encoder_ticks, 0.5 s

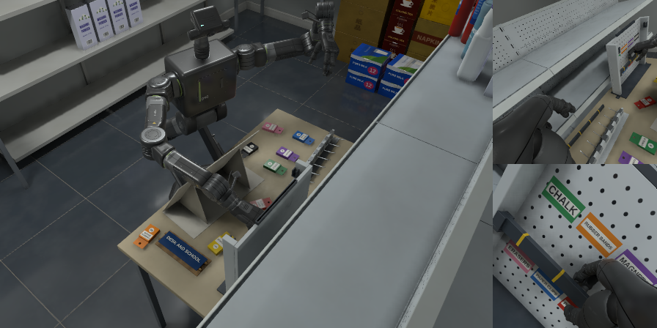R joints 96 36 -94 52 106 -33 -20, 753 -254 162, 31 10 -95, 84 44 32, 26, tips 16 38 124, 24 82 126, 2 78 125, -9 33 67, -19 34 61. L joints 99 69 -39 102 102 -97 32, 409 318 422, 0 -33 -94, -97 22 -8, 96, tips 15 12 123, 23 -106 124, 6 -106 125, -11 -40 72, -21 -37 70. Torso joints 232. Base. Camera 1338 -761 1279, -56 42 -71, 61 80 0
3139,2452,980,2636,3248,1676,1826,26,16,38,124,24,82,126,2,78,125,-9,33,67,-19,34,61,3174,2839,1605,3210,3213,944,2407,96,15,12,123,23,-106,124,6,-106,125,-11,-40,72,-21,-37,70,232,0,0,2048

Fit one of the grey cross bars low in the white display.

3162,2457,982,2643,3241,1653,1842,26,16,38,124,24,82,126,0,78,123,-9,32,68,-19,34,60,3137,2837,1588,3232,3174,982,2417,80,15,1,124,24,-90,125,6,-94,125,-10,-40,67,-21,-39,60,232,0,0,2048
